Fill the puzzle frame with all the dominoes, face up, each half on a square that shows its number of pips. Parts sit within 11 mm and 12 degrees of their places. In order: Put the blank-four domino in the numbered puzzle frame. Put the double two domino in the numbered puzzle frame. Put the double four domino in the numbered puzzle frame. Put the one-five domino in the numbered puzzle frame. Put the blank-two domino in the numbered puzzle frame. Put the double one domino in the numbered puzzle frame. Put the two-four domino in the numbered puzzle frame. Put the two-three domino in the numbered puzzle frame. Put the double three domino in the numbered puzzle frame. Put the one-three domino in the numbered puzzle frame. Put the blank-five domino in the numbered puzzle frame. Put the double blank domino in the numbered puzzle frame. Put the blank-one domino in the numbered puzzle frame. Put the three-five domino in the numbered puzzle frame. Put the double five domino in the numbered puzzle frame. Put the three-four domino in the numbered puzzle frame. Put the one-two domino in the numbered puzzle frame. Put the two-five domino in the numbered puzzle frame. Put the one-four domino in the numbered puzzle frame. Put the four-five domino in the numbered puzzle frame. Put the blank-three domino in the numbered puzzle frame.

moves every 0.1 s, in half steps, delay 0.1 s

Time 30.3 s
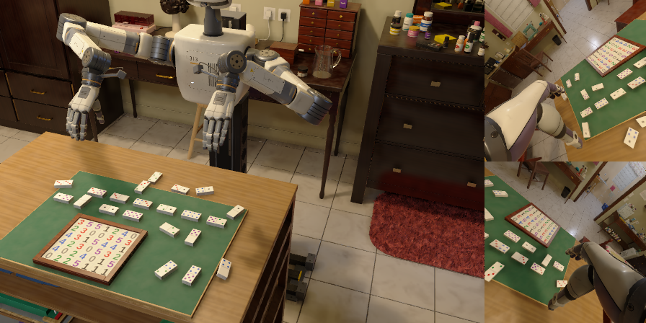C534 R378690583500600500467500406096t515488623i521606624m504606625r487607622l472604602e343639678 L481677550500600500533500594096t515512623i521394624m504394625r487393622l472396602e559671589

hold
B500500502
B500500508
B500500517
B500500525
B500501533
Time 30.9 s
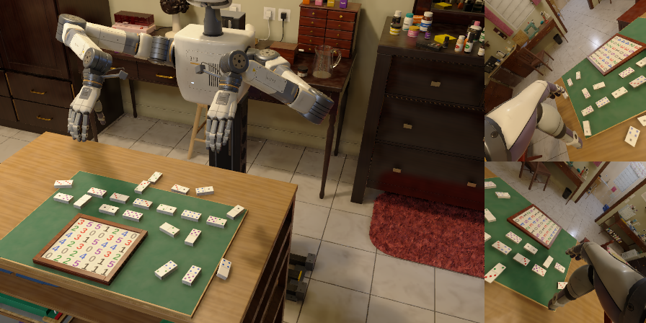C534 R381690581500600500469500405096t515488623i521606624m504606625r487607622l472604602e343639675 L484677551500600500531500595096t515512623i521394624m504394625r487393622l472396602e562671591

B500501541
B500501549
B500500555
B500501561
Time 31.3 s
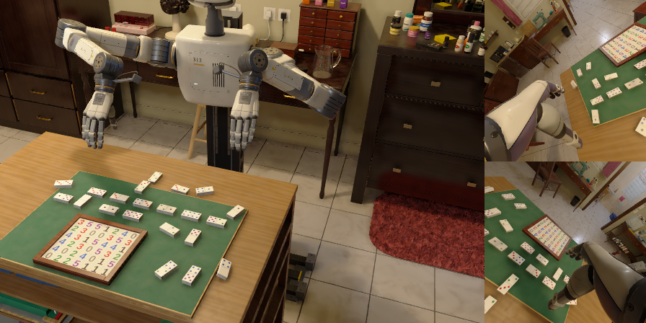C534 R396690570500600500480500402096t515488623i521606624m504606625r487607622l472604602e348639660 L502677552500600500520500598096t515512623i521394624m504394625r487393622l472396602e574671602

B500501568
B500501573
B500501577
B501501579
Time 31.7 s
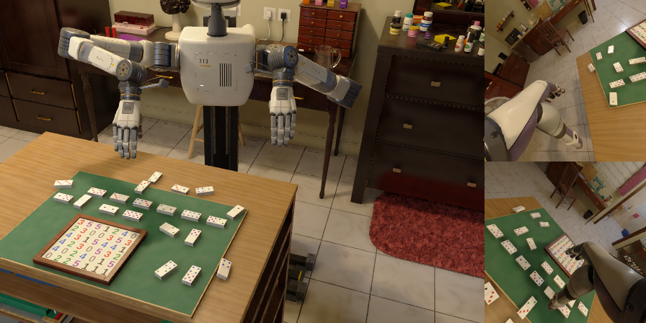C534 R423690557500600500500500400096t515488623i521606624m504606625r487607622l472604602e359639635 L531677560500600500500500600096t515512623i521394624m504394625r487393622l472396602e592671622

B501501582
B500501584
B500501587
B501501587
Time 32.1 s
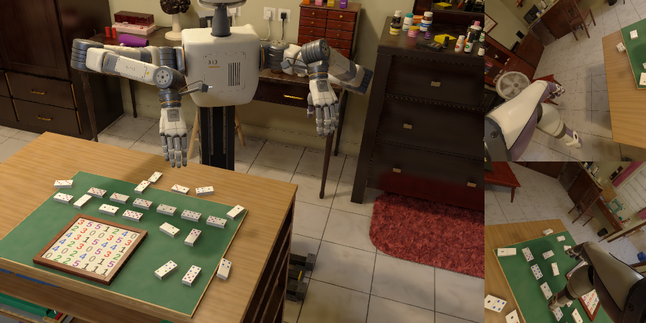C534 R460691548500600500523500403096t515488623i521606624m504606625r487607622l472604602e379639609 L564678576500600500477500597096t515512623i521394624m504394625r487393622l472396602e608671652

B501501584
B501501582
B501501581
B501501577
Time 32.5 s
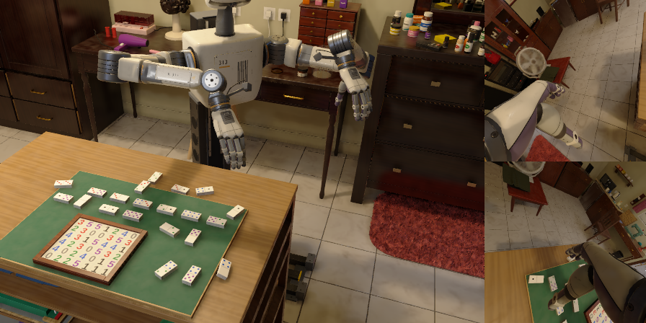C534 R500690548500600500547500412096t515488623i521606624m504606625r487607622l472604602e406639586 L593678601500600500453500588096t515512623i521394624m504394625r487393622l472396602e617671685

B501501574
B501500570
B500500563
B500501557
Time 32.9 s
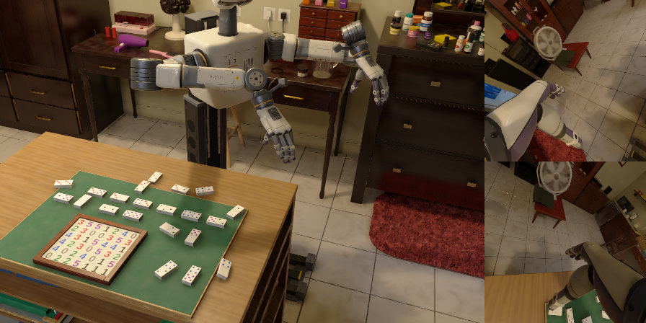C534 R533690556500600500565500424096t515488623i521606624m504606625r487607622l472604602e433639573 L613678628500600500435500576096t515512623i521394624m504394625r487393622l472396602e618671716

B501500550
B501500543
B500501535
B500500527
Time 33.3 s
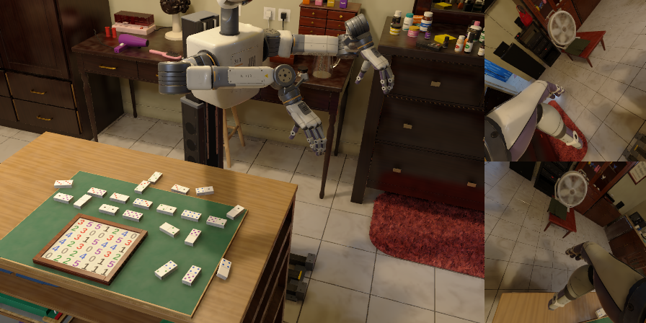C534 R555690566500600500576500435096t515488623i521606624m504606625r487607622l472604602e453639567 L622677649500600500424500565096t515512623i521394624m504394625r487393622l472396602e615671737

B500499519
B500500511
hold
hold
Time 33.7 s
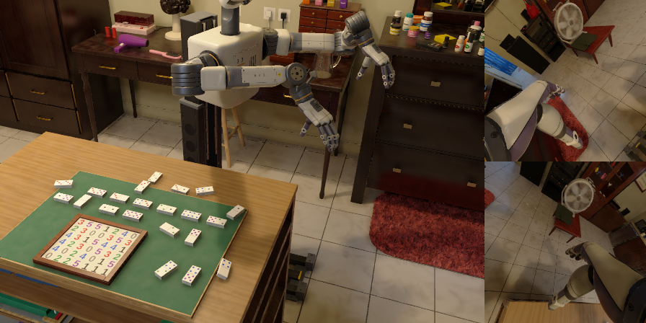C534 R563690571500600500580500439096t515488623i521606624m504606625r487607622l472604602e462639566 L625677658500600500420500561096t515512623i521394624m504394625r487393622l472396602e612671745

hold
hold
hold
Rr500499500
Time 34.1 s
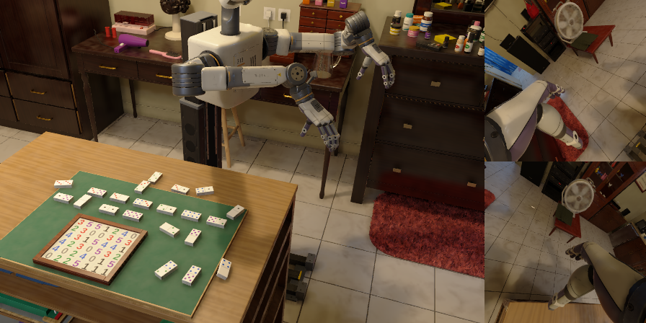C534 R563690571500600500580500439096t515488623i521606624m504606625r487607622l472604602e462639566 L625677658500600500420500561096t515512623i521394624m504394625r487393622l472396602e612671745

Ri501500500m501500500r500482501l500495503
Ri502500500r501452490l503467506
Ri502500500m502500500r502438461l507440489
Rr502458450l507444460
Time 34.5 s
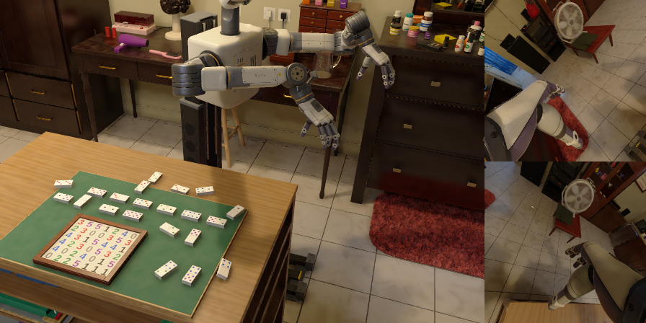C534 R563690571500600500580500439096t515488623i523605624m505606625r488569617l474581609e462639566 L625677658500600500420500560096t515512623i521394624m504394625r487393622l472396602e612671745

Rr501484459l502472455
Rl501496471
Rl501501492
R499500498t500504501i500494501m500495500r501500497l501500496
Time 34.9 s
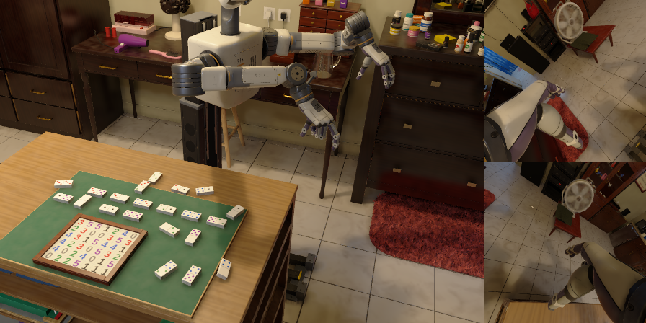C534 R563690571500600500580500439096t515488623i523606624m506606625r490540568l478539562e462639566 L625677658500600500420500560096t515512623i521394624m504394625r487393622l472396602e612671745

R493506490498504501500t500512501i500485501m500488500
R482512478496508502500t500512501m500488500
R460528451494518505500t500506500i501496500m500495500
R441540422492528506500t500504500i501499500m500495500
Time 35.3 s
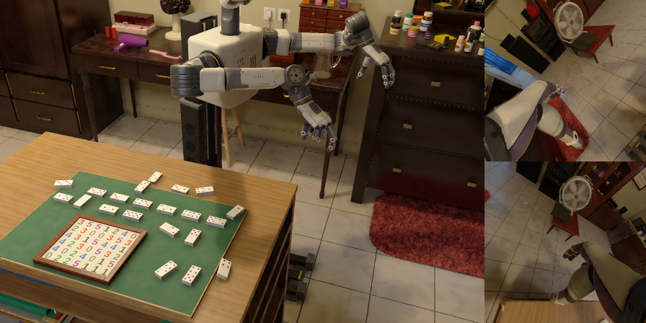C534 R560692567499600498577500436079t515499624i523591625m506595625r491540566l479539560e460639566 L626677658500600500420500560096t515512623i521394624m504394625r487393622l472396602e612671745

R430550407491534509500t500507501i500496500e460520495
R429550406489534510500t500502500i500499500e465518497
R430550407490534512500e471520496
R430550407490534512500e476524496
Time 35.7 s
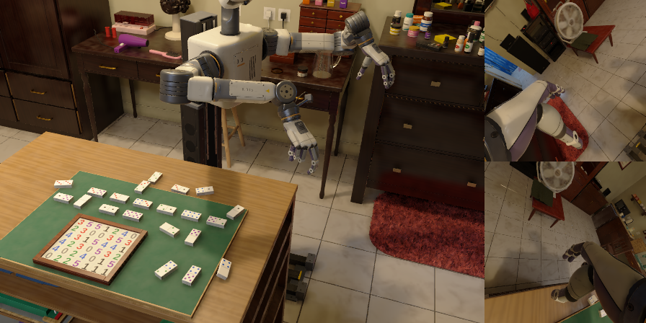C534 R546702548492599493560499420072t515504625i524590626m506591625r491540566l479539560e453644565 L625677658500600500420500561096t515512623i521394624m504394625r487393622l472396602e612671745

R430550407491534513500e483520497
R430550407493534512500e487528495
R431550405493534512500e492536493
R432550407494534514500e499532494
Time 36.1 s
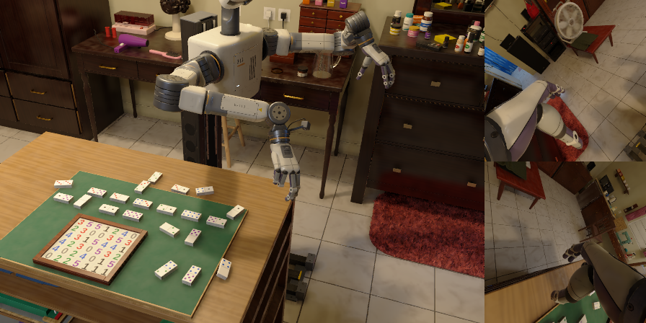C534 R531712529482598491539499408074t515502624i524591626m506591625r491540566l479539560e448649564 L625677658500600500420500560096t515512623i521394624m504394625r487393622l472396602e612671745

R429552406494534514500e506524495
R431550405495534513500
R432548407495534513500e519530493
R432550407498534514500
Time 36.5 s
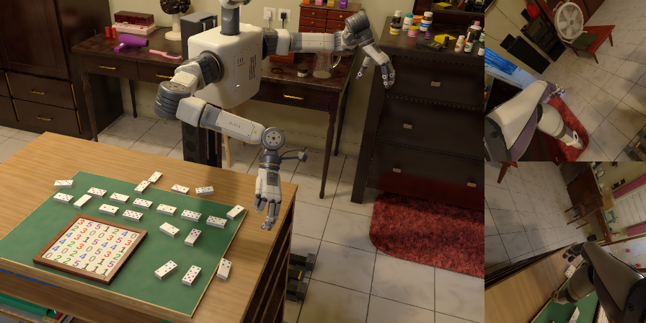C534 R516723510470595494515499401074t515502624i524591626m506591625r491540566l479539560e449655563 L625677658500600500420500560096t515512623i521394624m504394625r487393622l472396602e612671745

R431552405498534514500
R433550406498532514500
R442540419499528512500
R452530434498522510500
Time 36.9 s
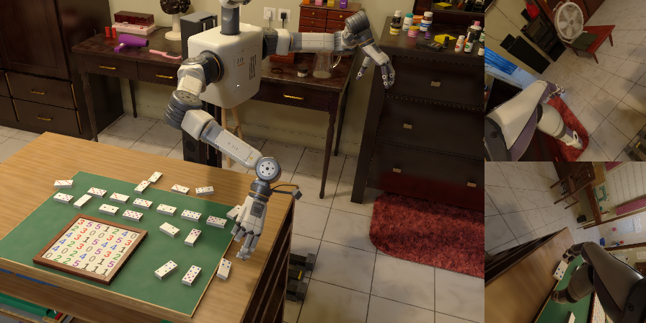C534 R501733491460592503492499400074t515502624i524591626m506591625r491540566l479539560e457661561 L625677658500600500420500560096t515512623i521394624m504394625r487393622l472396602e612671745

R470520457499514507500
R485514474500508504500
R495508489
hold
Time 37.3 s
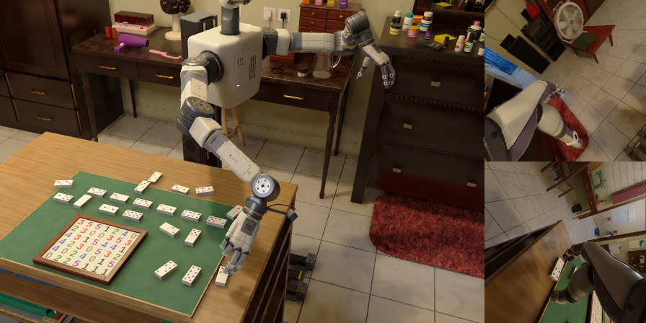C534 R495737483456590507482499402074t515502624i524591626m506591625r491540566l479539560e465667561 L625677658500600500420500560096t515512623i521394624m504394625r487393622l472396602e612671745

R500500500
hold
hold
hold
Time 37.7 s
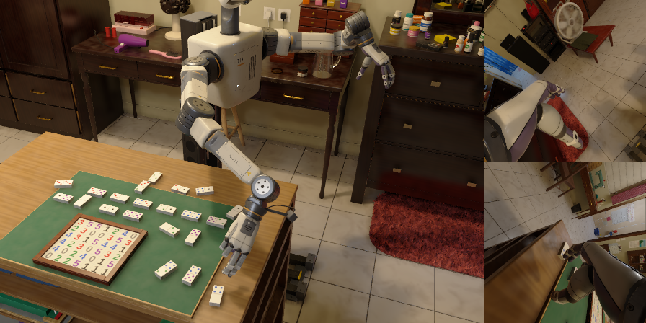C534 R495737482456590507482499402074t515502624i524591626m506591625r491540566l479539560e466667561 L625677658500600500420500560096t515512623i521394624m504394625r487393622l472396602e612671745

R497500495499500494500
R493502486498500487500
R481504471495498476500e466496499 Le500498500
R473508460493498463500e451498500
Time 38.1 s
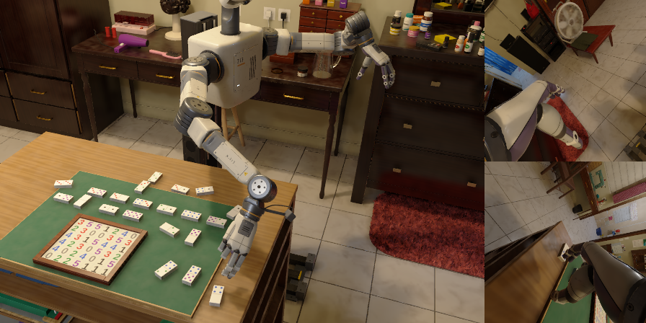C534 R494737480462592506482499402074t515502624i524591626m506591625r491540566l479539560e464667561 L625677658500600500420500560096t515512623i521394624m504394625r487393622l472396602e612671745

R469504451492498457500
R471502450491498455500
R471502450491498455500
R470506452492498457500
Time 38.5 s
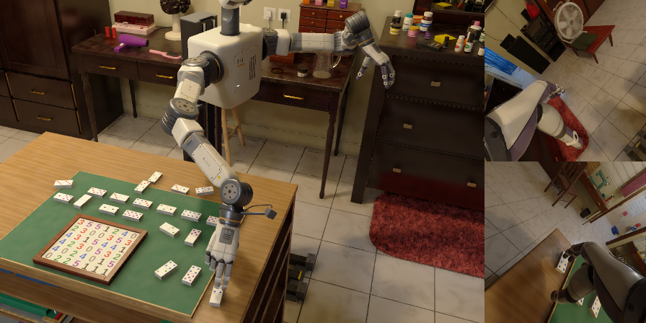C534 R489739470490600500483498401074t515502624i524591626m506591625r491540566l479539560e454668561 L625677658500600500420500560096t515512623i521394624m504394625r487393622l472396602e612671745

R475508459495498462500
R479510466494500470500
R487512478495500480500
R491512487496500488500
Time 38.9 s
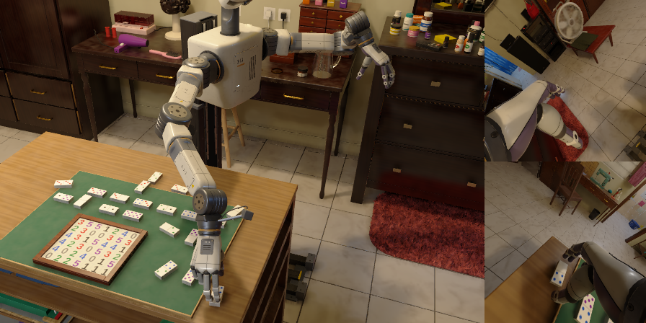C534 R485740462515599496483498401074t515502624i524591626m506591625r491540566l479539560e449672562 L625677658500600500420500560096t515512623i521394624m504394625r487393622l472396602e612671745

R497508495
hold
hold
hold
R503514496t500505500i500496500m500495500
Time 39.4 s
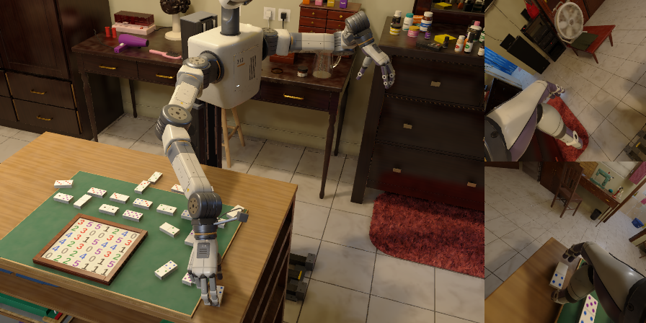C534 R485742461518598495484498401074t515502624i524591626m506591625r491540566l479539560e449674562 L625677658500600500420500560096t515512623i521394624m504394625r487393622l472396602e612671745

R505526493500502500500
R506526495t500505500i500496500m500495500
R503514496t500505500i500496500m500495500
R500504500t500505500i500496500m500495500
